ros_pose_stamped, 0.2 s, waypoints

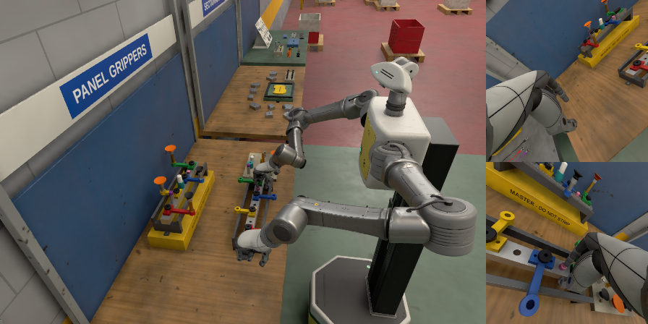R 561 -50 113, 0 0 -100, 97 -26 0, 15, tips 15 29 134, 16 74 136, 7 47 80, -11 43 71. L 502 552 333, 0 0 -100, -98 20 0, 26, tips 14 -21 134, 16 -80 136, 7 -47 80, -11 -44 71. Base. Camera 380 1150 1134, 18 -79 -58, -98 -18 -5
right_pose: {position: {x: 0.5607, y: -0.0500, z: 0.1135}, orientation: {x: -0.792, y: -0.610, z: 0.000, w: 0.002}}
right_gripper: {position: 0.0147}
right_thumb: {thumb_x: 0.0151, thumb_y: 0.0295, thumb_z: 0.1342}
right_index: {index_x: 0.0162, index_y: 0.0737, index_z: 0.1364}
right_middle: {middle_x: 0.0069, middle_y: 0.0469, middle_z: 0.0798}
right_ring: {ring_x: -0.0107, ring_y: 0.0431, ring_z: 0.0706}
left_pose: {position: {x: 0.5022, y: 0.5517, z: 0.3332}, orientation: {x: -0.632, y: 0.775, z: 0.000, w: 0.000}}
left_gripper: {position: 0.0262}
left_thumb: {thumb_x: 0.0138, thumb_y: -0.0212, thumb_z: 0.1339}
left_index: {index_x: 0.0164, index_y: -0.0804, index_z: 0.1356}
left_middle: {middle_x: 0.0068, middle_y: -0.0468, middle_z: 0.0798}
left_ring: {ring_x: -0.0109, ring_y: -0.0437, ring_z: 0.0714}
base: {forward: 0.0000, left: 0.0000, turn_left: 0.000}

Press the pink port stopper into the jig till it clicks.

right_pose: {position: {x: 0.5679, y: -0.0551, z: 0.1236}, orientation: {x: -0.792, y: -0.610, z: 0.001, w: 0.003}}
right_gripper: {position: 0.0189}
right_thumb: {thumb_x: 0.0146, thumb_y: 0.0250, thumb_z: 0.1342}
right_index: {index_x: 0.0162, index_y: 0.0772, index_z: 0.1354}
right_middle: {middle_x: 0.0068, middle_y: 0.0468, middle_z: 0.0799}
right_ring: {ring_x: -0.0107, ring_y: 0.0430, ring_z: 0.0703}
left_pose: {position: {x: 0.5025, y: 0.5516, z: 0.3327}, orientation: {x: -0.632, y: 0.775, z: 0.001, w: 0.000}}
left_gripper: {position: 0.0263}
left_thumb: {thumb_x: 0.0136, thumb_y: -0.0208, thumb_z: 0.1344}
left_index: {index_x: 0.0158, index_y: -0.0801, index_z: 0.1356}
left_middle: {middle_x: 0.0068, middle_y: -0.0466, middle_z: 0.0798}
left_ring: {ring_x: -0.0109, ring_y: -0.0439, ring_z: 0.0710}
base: {forward: 0.0001, left: -0.0001, turn_left: 0.000}
